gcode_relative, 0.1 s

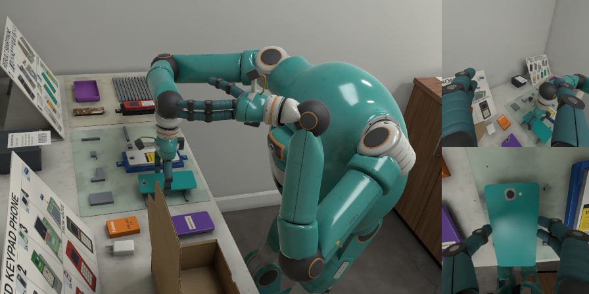R 444 -136 42, 3 0 -100, -24 -97 -1, 73, tips 0 -47 146, 12 43 145, -12 42 144. L 460 61 402, 63 -78 -7, -78 -63 1, 126, tips 0 75 145, 12 -74 147, -12 -74 147. Base. Camera 876 842 846, -44 -72 -54, -88 47 10

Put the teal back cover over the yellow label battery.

T1 G91 G1 X-2.0 Y-17.2 Z5.9 A0.5 B-4.2 C0.5 S58.0
